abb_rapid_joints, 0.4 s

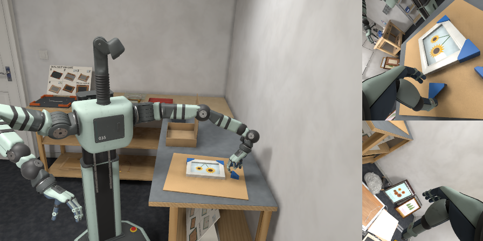R joints 159 61 7 125 12 1 -97, 481 -261 159, 35 -5 -94, 59 78 18, 81, tips 13 -10 103, 18 89 104, 3 90 105, -11 90 102. L joints 105 59 -1 35 -32 -88 -120, 397 590 60, 2 14 -99, 12 98 14, 50, tips 13 -8 104, 20 -70 105, 6 -70 105, -8 -34 56. Torso joints 739. Base. Camera 1278 -326 831, -78 49 -38, 51 86 5
T_ROB_R: MoveAbsJ [158.6,60.9,6.5,124.8,11.5,0.5,-96.7], vmax, fine, tool0;
T_ROB_R: g_MoveTo 80.6;
T_ROB_R: Set_thumb [12.5,-10.4,103.3];
T_ROB_R: Set_index [17.7,89.0,104.3];
T_ROB_R: Set_middle [3.3,89.6,105.3];
T_ROB_R: Set_ring [-10.5,89.9,102.2];
T_ROB_L: MoveAbsJ [105.2,58.9,-0.7,35.4,-32.3,-88.4,-120.5], vmax, fine, tool0;
T_ROB_L: g_MoveTo 49.6;
T_ROB_L: Set_thumb [12.6,-8.1,104.3];
T_ROB_L: Set_index [20.1,-70.4,105.3];
T_ROB_L: Set_middle [5.5,-70.2,105.3];
T_ROB_L: Set_ring [-8.0,-33.9,55.6];
Set_torso [739.3];
Set_base [0.0,0.0,0.0];

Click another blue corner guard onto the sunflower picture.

T_ROB_L: MoveAbsJ [100.6,58.8,2.5,34.6,-30.3,-86.5,-122.5], vmax, fine, tool0;
T_ROB_L: Set_thumb [12.7,-8.7,104.3];
T_ROB_L: Set_index [20.1,-70.9,105.2];
T_ROB_L: Set_middle [5.5,-70.5,105.3];
T_ROB_L: Set_ring [-8.0,-34.1,55.9];
Set_base [0.1,0.0,0.0];
